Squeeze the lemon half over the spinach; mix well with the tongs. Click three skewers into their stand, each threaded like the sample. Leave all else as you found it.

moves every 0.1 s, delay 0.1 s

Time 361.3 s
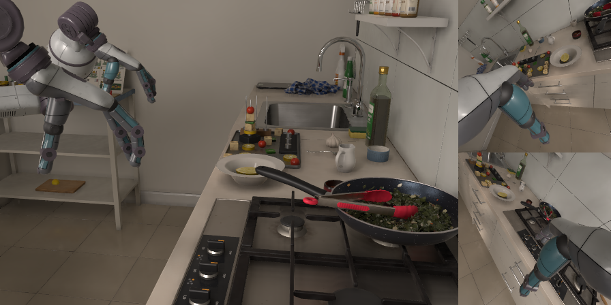C519 R443564424500600500592500538119t521486652i530630654m506630655e340573364 L427568572499600500408499462119t521514652i530370654m506370654e347579637

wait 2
R500501500 L500501500
Re499499500 Le498498501
hold
R500500500e499497499 Le497496501
Re499498499 Le496497502
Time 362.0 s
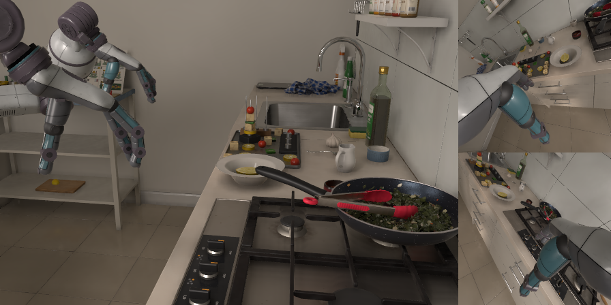C519 R443565424499600500592500538119t521486652i530630654m506630655e339573364 L427568572499600500408500462119t521514652i530370654m506370654e346579637

Re498497499 Le495494502
Re498498499 Le495495502
Re498497499 Le495494502
Re498497499 Le495494502
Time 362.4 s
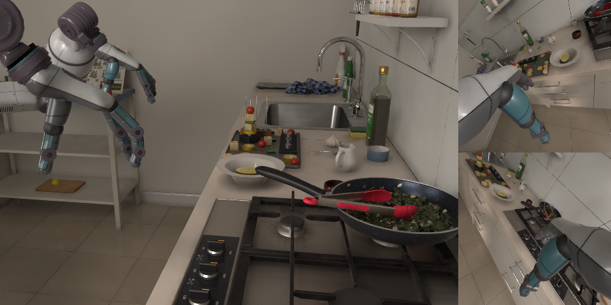C519 R443564424500600500592500538119t521486652i530630654m506630655e339571363 L427568572499600500408499461119t521514652i530370654m506370654e344576638

Re498497500 L500501500e495494502
R500501500e498497500 Le495494501
Re498497500 Le494494501
Re497496500 Le493492502
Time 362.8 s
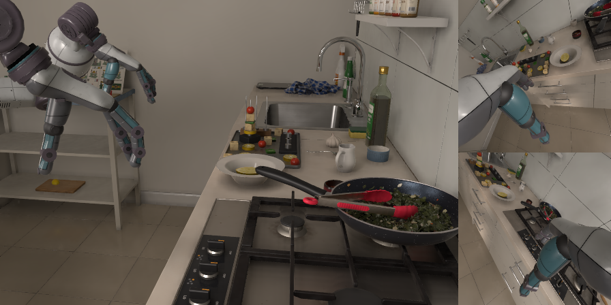C519 R443565424499600500592500538119t521486652i530630654m506630655e338570363 L427568572499600500408499461119t521514652i530370654m506370654e342574638

Re497496500 Le493491502
Re497496500 Le493491502
Re497496501 Le493491502
Re497495501 Le493490502
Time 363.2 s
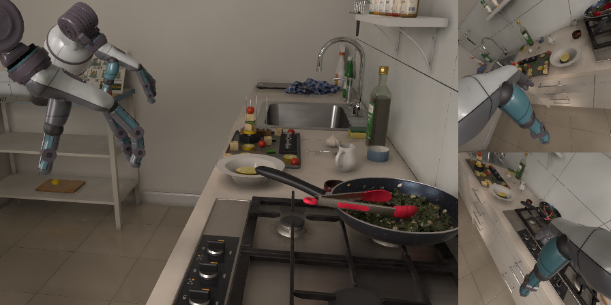C519 R443565424499600500592500538119t521486652i530630654m506630655e336568363 L427568572499600500408500461119t521514652i530370654m506370654e339569639

R501501500e497495501 Le493490501
Re496494501 Le493490501
R500500500e496494501 Le492489501
Re496494501 Le492488501
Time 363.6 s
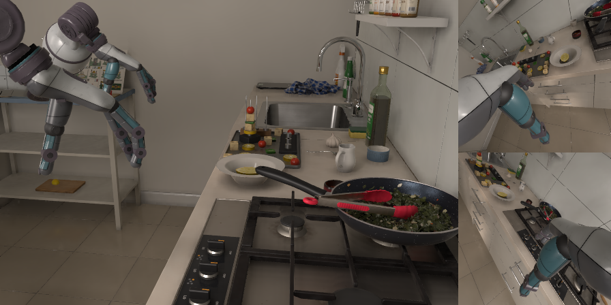C519 R443565424500600500592500538119t521486652i530630654m506630655e335566364 L427568572499600500408499462119t521514652i530370654m506370654e336566640

R500499500e496494501 L500500500e492488501
Re496494501 L500500500e492489500
Re495493501 Le491488500
Re494492501 Le490486500
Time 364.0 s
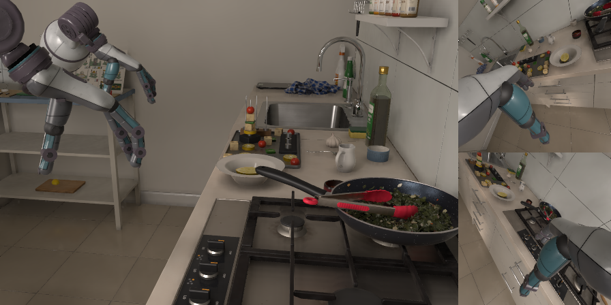C519 R443565424499600500592500538119t521486652i530630654m506630655e333564364 L427568572499600500408499461119t521514652i530370654m506370654e333561640

R500499500e495492501 L500499500e490486500
Re496493501 Le492489500
Re497495501 L500500500e494493500
R500499500 L500499500e496494500
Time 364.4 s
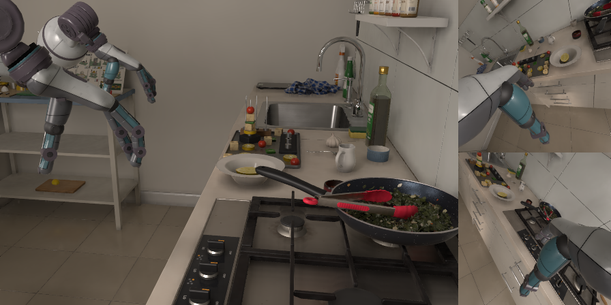C519 R443565424499600500592501538119t521486652i530630654m506630655e331560365 L427568572499600500408499462119t521514652i530370654m506370654e329555640

L500498500e497495500
hold
hold
hold
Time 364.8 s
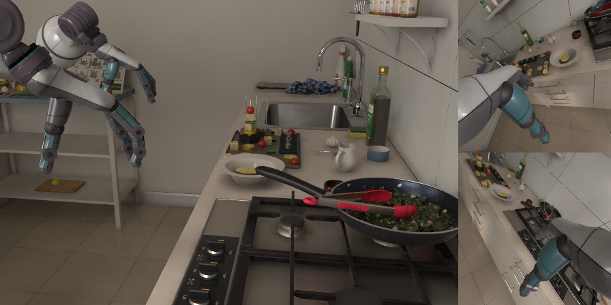C519 R443565424499600500592501538119t521486652i530630654m506630655e330559365 L427568572499600500408499462119t521514652i530370654m506370654e328554640

hold
Li498500500m500515500
R500499500 Li495500500m500548488
Li493500499m502569459
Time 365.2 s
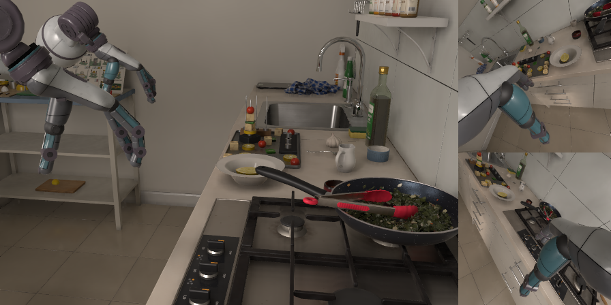C519 R443565424499600500592501538119t521486652i530630654m506630655e330559365 L427568572499600500408499462118t521514652i529370654m506380655e328554640

Li494500499m503555442
Lm503526454
hold
Lm500501494
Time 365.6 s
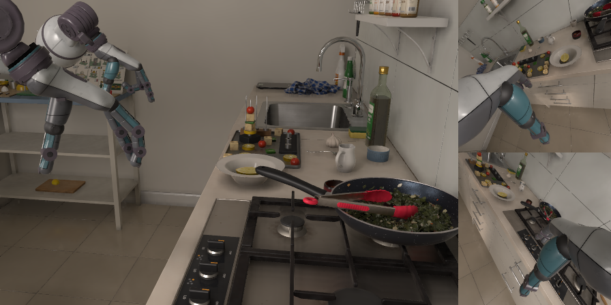C519 R443564424499600500592501538119t521486652i530630654m506630655e330559365 L427568572499600500408500461086t521514652i522371653m509445596e328554640

hold
hold
R498499504500498500500t500501500i500499500m500499500 L498498503499502500500t500499500i500508502
R496499509500496500500t500504501i500496501m500495500 L496495507499504500500t500495501i500512502
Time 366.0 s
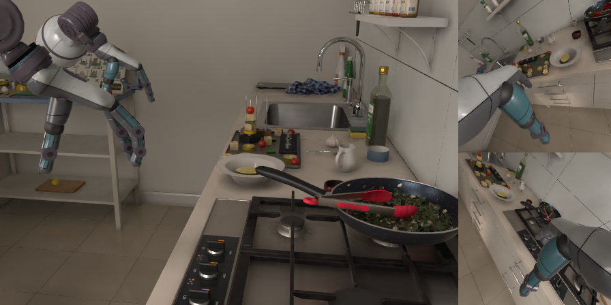C519 R443564425499600500592501539119t521487652i530629654m506630655e330559365 L427568572499600500407499462084t522513652i522372653m508446593e328554641

R493499516500492500500t500508501i500493501m500492500 L492492515498506500500t500492501i500514501
R491498523500489500500t500510501i500491501m500490500 L488489520497509499500t500491501i500512500
R487498531500485500500t500511500i500490500m500489500 L484485528496513499500t500490500i500510500
R485497537500482500500t500510500i500490500m500489500 L481482533495516500500t500490500i500510499
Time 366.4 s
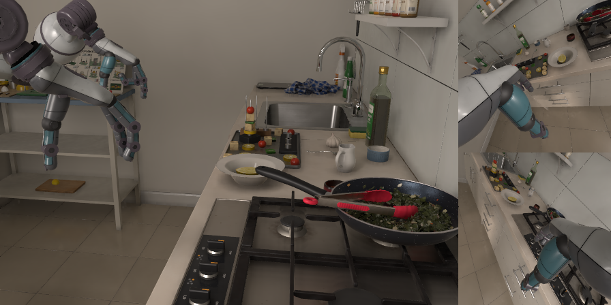C519 R439564434500600500585500553100t522498653i530618655m506619654e332558365 L422563580500600497403499475065t522503653i522390654m508446593e320554649

R484497540500481500500t500510500i500490500m500489500 L479480537494518500500t500489500i500510493e463497533
R483497540501480500500t500510500i500490500m500489500 L478480538494519499500t499489500i501510488
R483498540501480501500t500511500i500489500m500489500 L478479538494518499500t500490497i502509484
R483499540501480501500t500511500i500490500m500489500e516493507 L480481535494517500500t501490491i503509488
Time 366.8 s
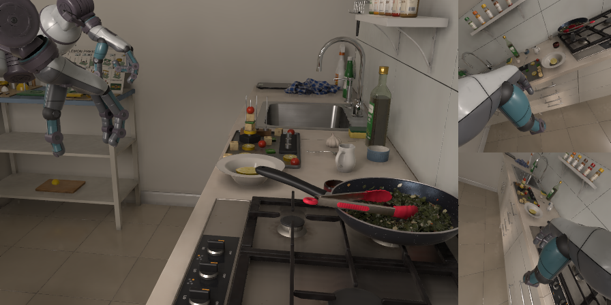C519 R432563451500600499566500575074t522511653i530605655m506605654e335552366 L413555595499599489400499501044t521489653i523405642m508446593e305554662

R484497540501480500500t500503500i500499500m500499500e520503513 L484484530495515500500t502489483i502509493
R484498541501480500500t501515499i500492499m500495499e524514519 L487488524496512500500t502491483i501510498
R484497541500480501500t500499500i500497500m500498500 L492490516497508500500t501491489i501510500
R484499541500480501500t500501500i500497500m500497500 L495496510498505501500t501491496i501505500
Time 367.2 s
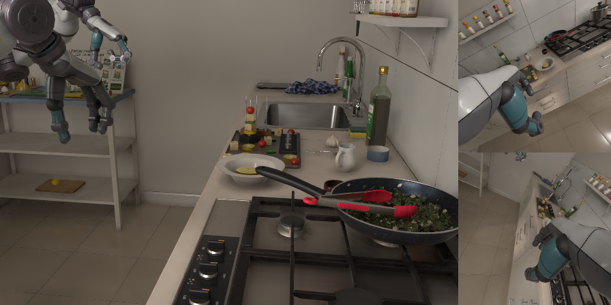C519 R425562468500600499542500591055t522522653i530596654m506598654e345556373 L407549605497599484402501519025t524476634i525417635m508446593e296553667

R484497540501480501500 L498498505t500490499i501505500
R484498540501480501500 L499499502
R484498539500480500500 Lt500494500i500503500
R484498538500481500500 Lt500501500i500501500
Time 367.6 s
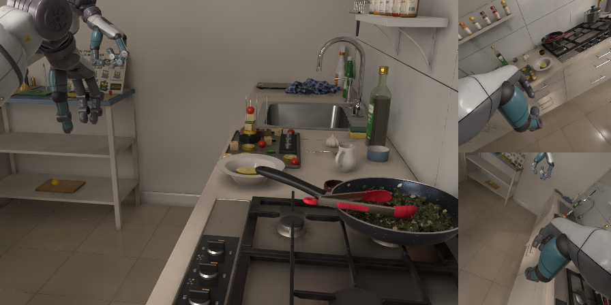C519 R418561485500600500513500599058t522519653i530597655m506598654e357564385 L406549606496599483402500521012t524466633i526422635m508446593e296553667

R487498533500484501500 Lt501498499i501506498m500500498
R490498527500487501500 Lt500501500i500501500m500500499
R492499519500491500500 Lt500497500i500499500
R495499511501494500500 Lt500498500i500499500
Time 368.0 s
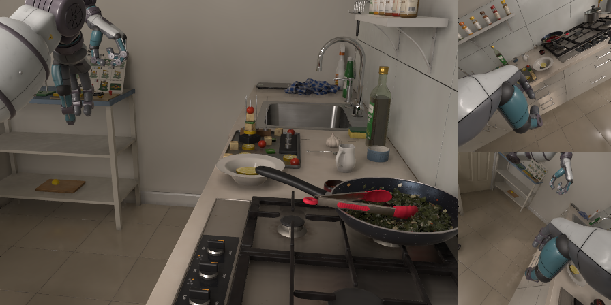C519 R414560496500600500494500600058t522519653i530597655m506598654e364567395 L406549606496599483402500521010t524465633i527424635m509446592e296553667

R497500505 Lt501492497i501506497m500500498
Lt500498500i500499500m500500501
hold
Li499496502
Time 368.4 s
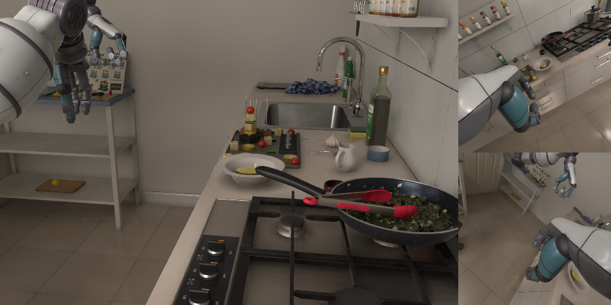C519 R412560498500600501491499600058t522519653i530597655m506598654e366568397 L406549606496599483402500521006t525461633i527424634m509446593e296553667

hold
B504501499
B510504497
B517507495
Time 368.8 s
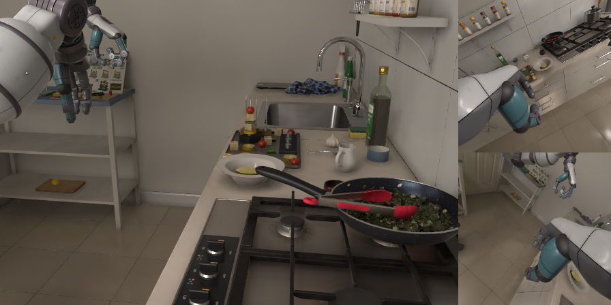C519 R413560499500600501491499600058t522519653i530597655m506598654e367568398 L407548606497599483402500521008t524462633i526422635m509446593e298553668

B524510494
B531513492
B538516490
B544518489
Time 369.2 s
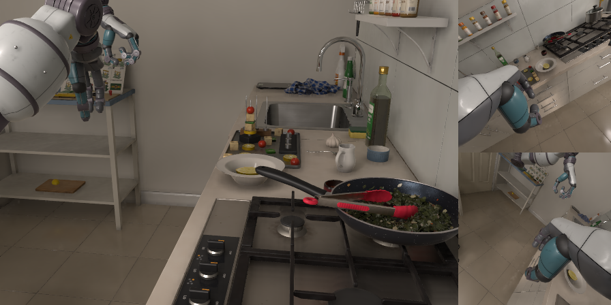C519 R423560504500600501494499600058t522519653i530597655m506598654e374568405 L419548612496599483403500524008t524462633i526422635m509446593e311553677

B549520487
B554521486
B558523485
B562524484
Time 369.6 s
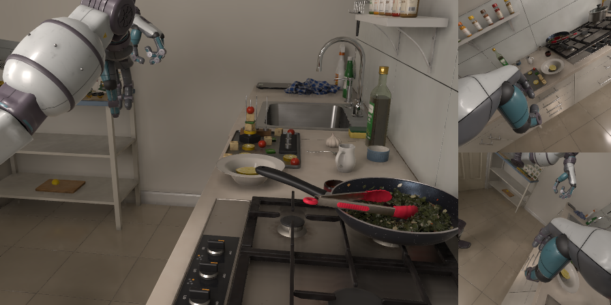C519 R440560514500600501498499600058t522519653i530597655m506598654e387568416 L441548622495599484404500528008t524462633i526422635m509446593e335553690

B564526483
B566527482
B568527482
B569527482
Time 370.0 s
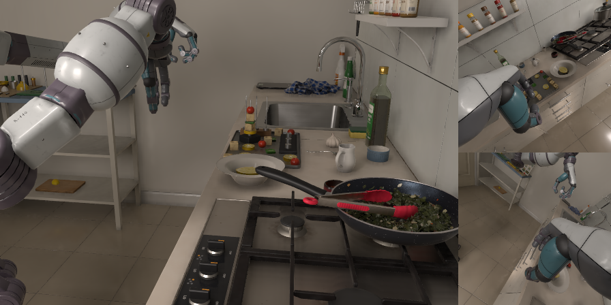C519 R461560525500600501503499600058t522519653i530597655m506598654e403568430 L468549633494599484405500533008t524462633i526422635m509446593e366553706

B569527482
B567527482
B565526483
B563525484
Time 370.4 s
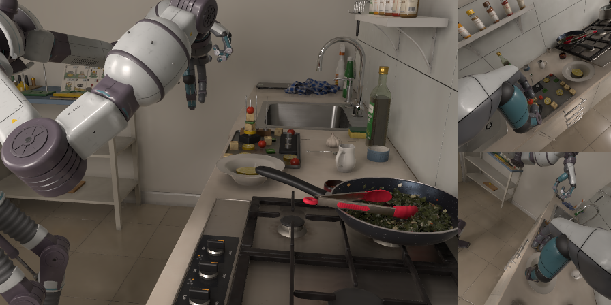C519 R482560534500600501507499600058t522519653i530597655m506598654e417568440 L494549641494599484407500537008t524462633i526422635m509446593e391553718

R499499499 B560524484
B556522485
B551520486
B546518488
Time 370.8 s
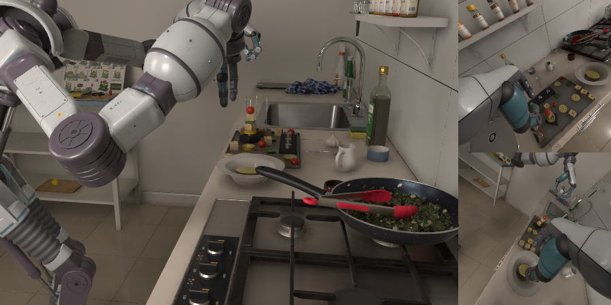C519 R505560542500600500512500599058t522519653i530597655m506598654e437568453 L522549649493598484409500542008t524462633i526422635m509446593e426553732

B540516490
B534514491
B527512493
B520509495
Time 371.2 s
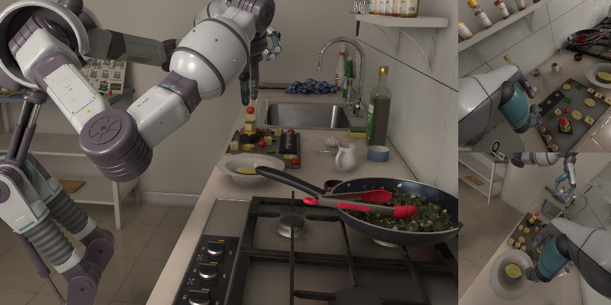C519 R517560546500600500515500599058t522519653i530597655m506598654e447568459 L537549652492598485410500544008t524462633i526422635m509446593e444553738

B513505497
B506502498
hold
hold
